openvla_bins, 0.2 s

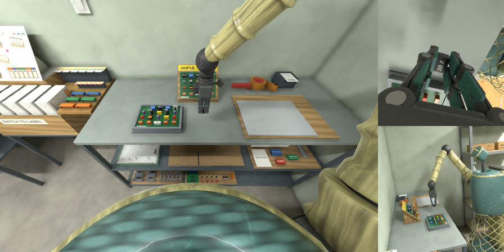R 72 -91 663, 2 66 75, -1 75 -66, 21. Base. Camera 553, 0 -65 -76

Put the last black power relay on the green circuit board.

90 121 134 128 128 128 1 128 128 128
